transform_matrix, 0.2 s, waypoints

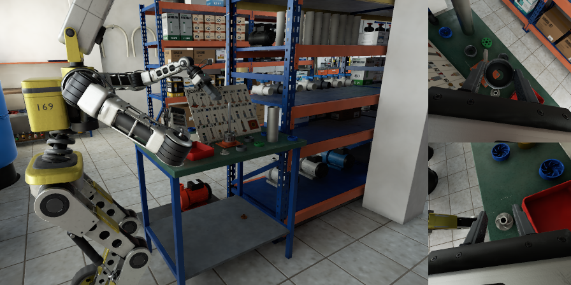R 347 50 67, -2 71 -71, 100 3 0, 46. L 611 97 250, 50 -50 -71, -70 -71 0, 52. Base. Camera 50 -1095 426, 40 87 -30, 91 -42 -2
right matrix: -0.024 0.999 -0.023 0.347 0.706 0.034 0.708 0.050 0.708 0.001 -0.706 0.067; gripper: 0.046
left matrix: 0.505 -0.701 0.503 0.611 -0.495 -0.713 -0.497 0.097 0.707 0.002 -0.707 0.250; gripper: 0.052
base: 0.000 0.000 0.000

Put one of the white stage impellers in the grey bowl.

right matrix: -0.024 0.999 -0.021 0.347 0.705 0.032 0.708 0.050 0.709 0.002 -0.705 0.067
left matrix: 0.584 -0.567 0.582 0.655 -0.399 -0.824 -0.402 0.088 0.707 0.002 -0.707 0.249; gripper: 0.049
